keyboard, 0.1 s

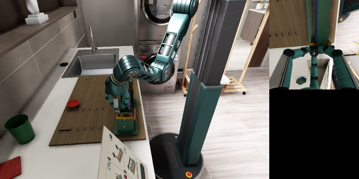R -86 494 583, 0 100 0, 85 0 -52, 23, tips 0 -21 152, 18 10 153, -16 9 152. Base. Camera 672, -1 56 83, 100 2 0

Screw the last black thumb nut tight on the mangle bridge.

> z4 thumb 0 -2 0 index 1 0 0
